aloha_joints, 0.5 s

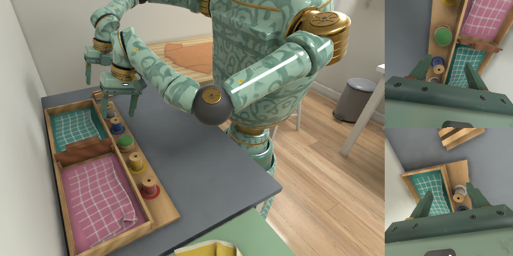R joints 105 53 -105 106 -127 83 -59, 540 -265 124, 26 0 -97, -96 -3 -26, 73. L joints 77 3 -68 84 93 -125 25, 535 -33 124, 26 -1 -97, 97 3 26, 72. Torso joints 275. Base. Camera 639 601 545, -40 -68 -61, -88 48 4
[1.339, 0.048, -1.194, 1.465, 1.630, -2.187, 0.438, 0.66, 1.827, 0.925, -1.828, 1.858, -2.216, 1.440, -1.023, 0.66, 0.275, 0.000, 0.000, 0.000]

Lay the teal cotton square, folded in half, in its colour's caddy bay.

[1.503, 0.159, -1.291, 1.792, 1.977, -2.327, 0.813, 0.81, 1.977, 1.121, -1.821, 2.123, -2.201, 1.607, -1.057, 0.82, 0.274, 0.000, 0.000, 0.000]
